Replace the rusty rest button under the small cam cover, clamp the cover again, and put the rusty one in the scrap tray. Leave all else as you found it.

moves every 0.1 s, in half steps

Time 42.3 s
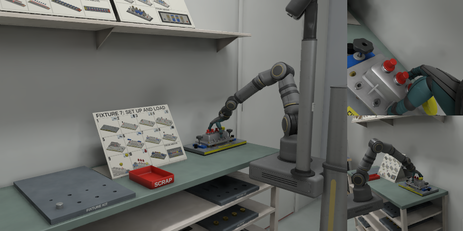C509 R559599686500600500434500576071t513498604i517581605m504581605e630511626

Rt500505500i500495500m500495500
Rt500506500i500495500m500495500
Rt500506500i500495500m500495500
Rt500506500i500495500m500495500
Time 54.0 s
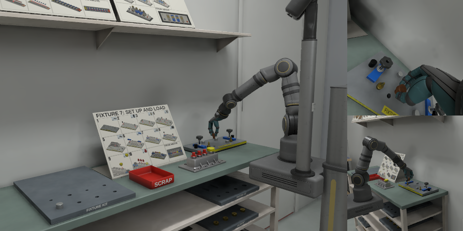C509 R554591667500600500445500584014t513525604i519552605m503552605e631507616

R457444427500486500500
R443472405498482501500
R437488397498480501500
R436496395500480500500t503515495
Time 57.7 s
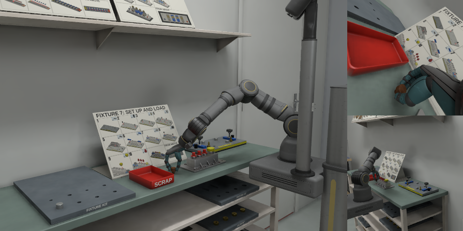C509 R498610575500600500409500541020t513522604i519555606m503554605e583531607

Rt500491500i500510500m500511500
Rt500493500
Rt499496500i499505500
hold
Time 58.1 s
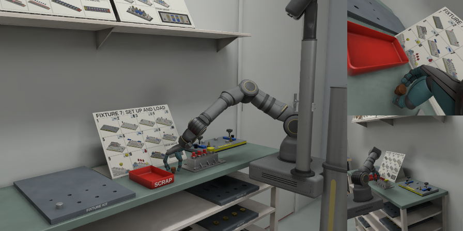C509 R498610575500600500409500541037t513515604i518564606m503564605e583531607

hold
R501494502
R501470502
R500442500
R498414495
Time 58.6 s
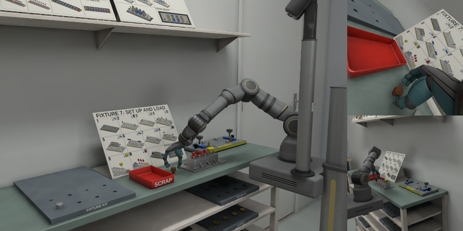C509 R498606575500600500409500541038t513514604i518565606m503565605e585529607

R493402485500496500500e515480500
R484418468498474501500
R474444450500448500500
R464472433500430500500
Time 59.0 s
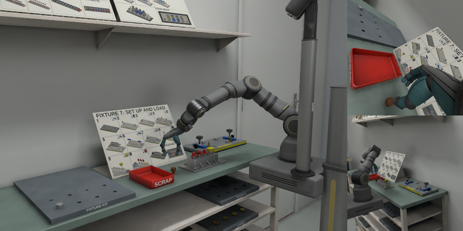C509 R495591569500600500404500526038t513514604i518565606m503565605e586527608

R459488422500424500500
R462496425498430501500
R469498439498444501500
R482500464498466501500
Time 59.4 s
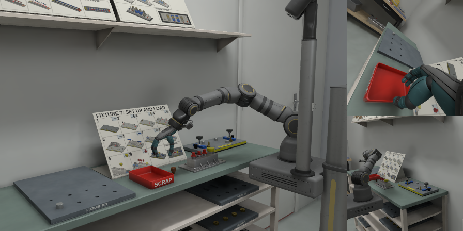C509 R488589556500600500402500482038t513514604i518565606m503565605e580536606

hold
hold
hold
hold
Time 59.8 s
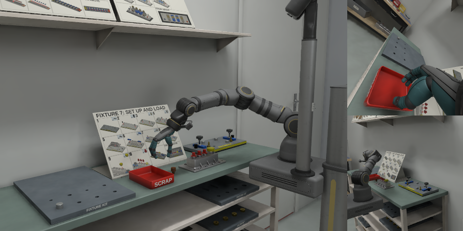C509 R487589554500600500403500476038t513514604i518565606m503565605e578538605

B500505500
B500513500
B500523500
B499533500
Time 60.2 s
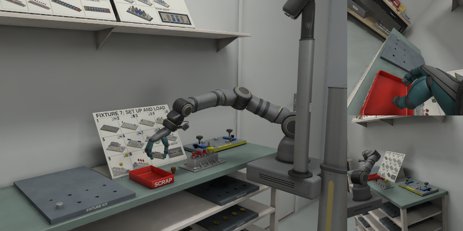C509 R482589550500600500403500476038t513514604i518565606m503565605e575538602

B499542501
B499549501
B499555500
B499561500
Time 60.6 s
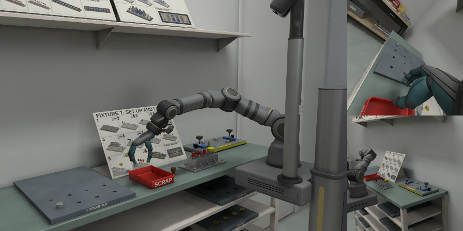C509 R466589535500600500403500476038t513514604i518565606m503565605e559538588

B499566501
B499569501
B499570500
B499570500
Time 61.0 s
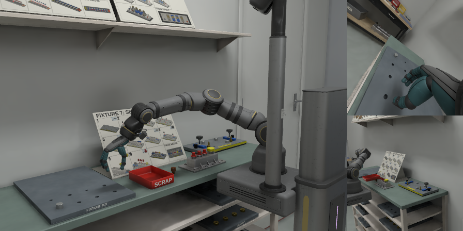C509 R444590515500600500403500476038t513514604i518565606m503565605e538538569

B499569501
B499566501
B499562500
B499557500
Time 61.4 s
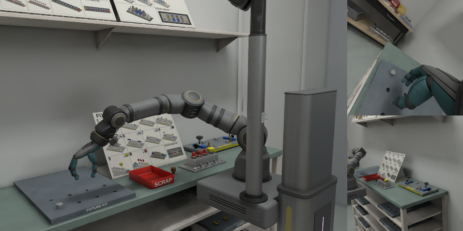C509 R423589496500600500403500476038t513514604i518565606m503565605e516538550

B499551501
B499543501
B500535500
B500526500
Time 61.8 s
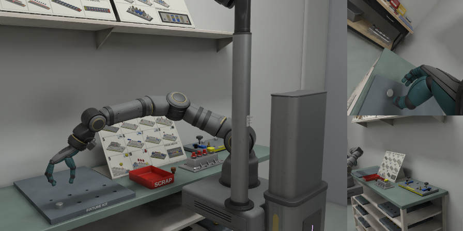C509 R410589485500600500403500476038t513514604i518565606m503565605e502538538

B500516500
B500507500
R503496503
hold
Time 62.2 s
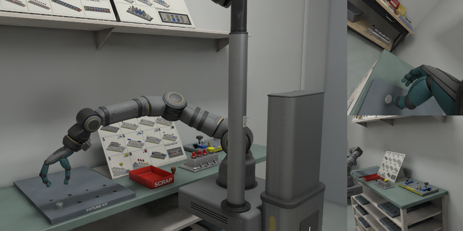C509 R408589483500600500403500476038t513514604i518565606m503565605e499538535

hold
hold
hold
hold
R501526506
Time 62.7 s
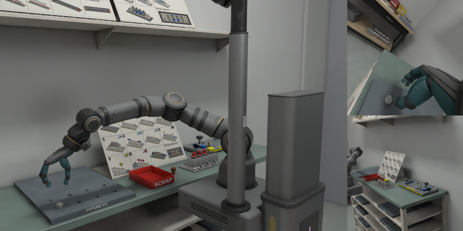C509 R408589483500600500403500476038t513514604i518565606m503565605e499538535

R500554511t500502500i500497500m500497500
R500578515t500505500i500496500m500499500
R500580515t500502500i500498500m500498500
R500570511m500499500
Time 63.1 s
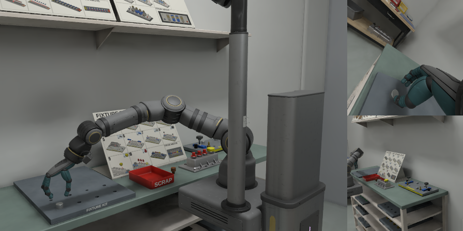C509 R408602485500600500403500476032t513517604i518562606m503563605e498541536

R501552506
R502530504
R503512501500502500500
hold
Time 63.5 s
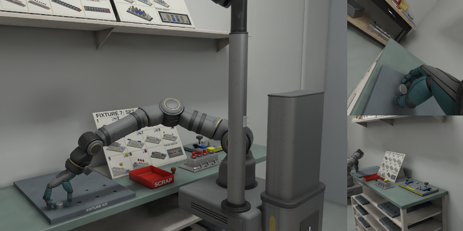C509 R408609485500600500403500476033t513517604i518562606m503562605e497543536

Rt500502500i500496500m500497500
Rt500504500i500494500m500495500
Rt500505500i500494500m500495500
Ri500493500m500495500
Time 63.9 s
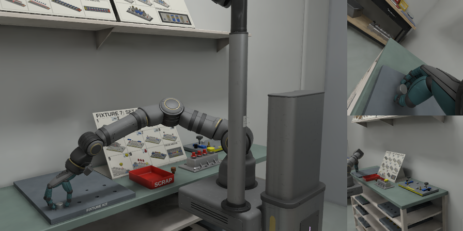C509 R408609485500600500403500476026t513519604i518557606m503558605e497543536

Rt500504500i500493500m500495500
Rt500504500i500493500m500495500
Rt500504500i500498499m500495500
Rt500504500i500499499m500495500
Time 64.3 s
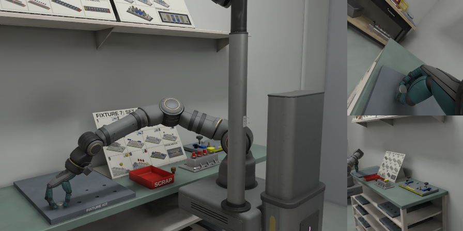C509 R408609485500600500403500476017t513523605i518553606m503553606e497543536

Rt500503499i500493498m500499499
Rt501508497i499489497m500498498
Rt501511497i499488497m500497498
Rt501512496i499488496m500496498
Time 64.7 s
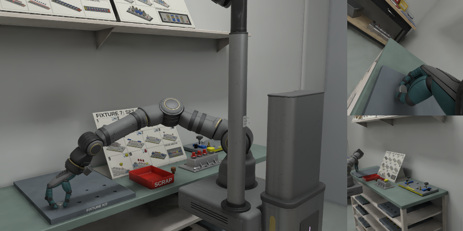C509 R408609485500600500403500476015t513524604i518552606m503553605e497543536

Rt501513496i499488496m500495498
Rt501515495i499486495
Rm501495498
Rt501514496
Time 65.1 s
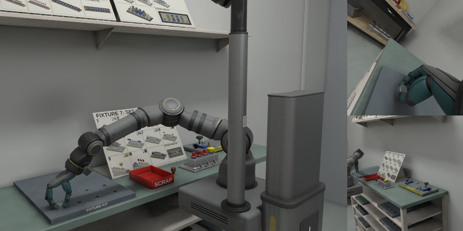C509 R408609485500600500403500476014t513525604i518552606m503553605e497543536

R502496504
R502486504
R502474504
R502460504e504492505
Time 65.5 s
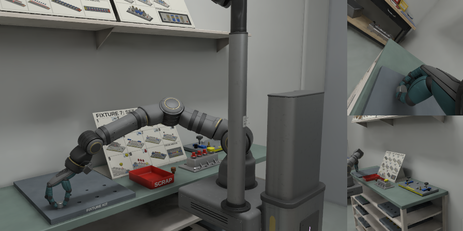C509 R408607485500600500403500476015t513525604i518551606m504553605e497542536

R503450503e507490506
R506428508
R513412520500504500500
R531420552500514500500
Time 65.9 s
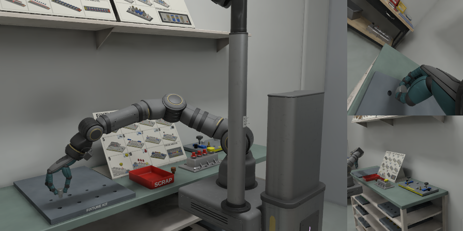C509 R408595487500600500403500477014t513524604i518551606m504552605e500538538

R550446579500528500500
R561474600500534500500e568434551
R564490607500536500500e573440547
R566496611499536498500e573444538
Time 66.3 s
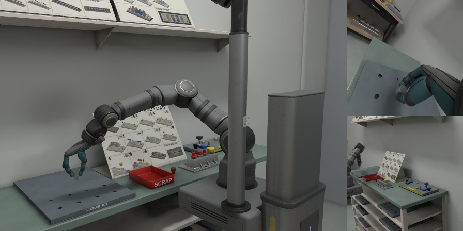C509 R418588503499600500400499496014t513524604i518551606m504552605e512526546

R566496611501536497500e577446525
R568496610501536497500e577450516
R567496608499536498500e576454508
R567496608500536500500e574458500
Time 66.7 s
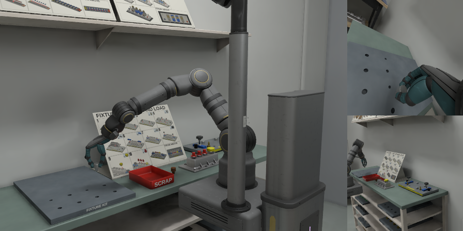C509 R431587523500600500402500519014t513524604i518551606m504552605e526516550

R566498611500536500500
R566498611501536497500
R565496609499536498500
R567496608499536498500e557476480
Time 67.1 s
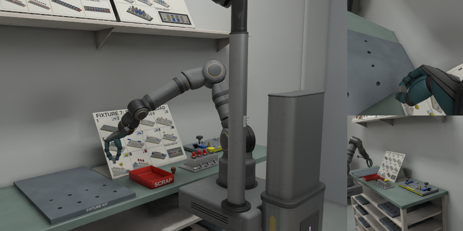C509 R443587544500600500409500541014t513524604i518551606m504552605e539509548

R567496608500536500500t502515495i499488496e551480478
R565496609502536499500e544484476
R565496609502536499500e535486476
R564496607502536499500e529488481
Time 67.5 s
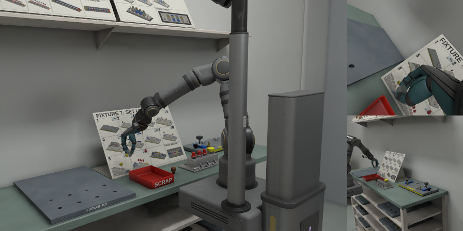C509 R455586564499600500421499561014t513524604i517551606m504552605e548506543

R567496608499536498500e524492485
R564496607499534498500e520496491
R563496604500534500500e516500497
R551496587502528499500
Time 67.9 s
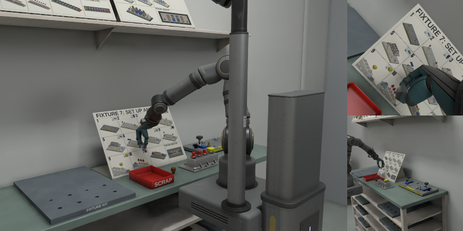C509 R467586584500600499437500577014t513524604i517551606m504552605e552505542

R540496566502522499500
R523498538
R512500517500506500500
hold
